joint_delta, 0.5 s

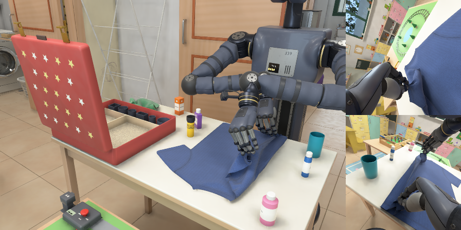R joints 62 18 -95 136 21 -92 108, 315 73 36, -6 33 -94, 98 19 0, 0, tips 15 42 124, 22 48 125, 7 54 128, -13 47 121, -28 49 109. L joints 76 20 -78 89 34 -95 52, 623 92 93, 3 37 -93, -100 6 0, 0, tips 14 -39 123, 22 -51 126, 4 -41 122, -12 -47 122, -28 -49 109. Torso joints 581. Base. Camera 1358 400 533, -72 -58 -38, -63 78 0

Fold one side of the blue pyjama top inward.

R499512492513496517485500t505537479i497479489m498483491r500501500l501501500 L480427443456445509486500t506466481i497525487m501504497r500500500l500500500 B500500500
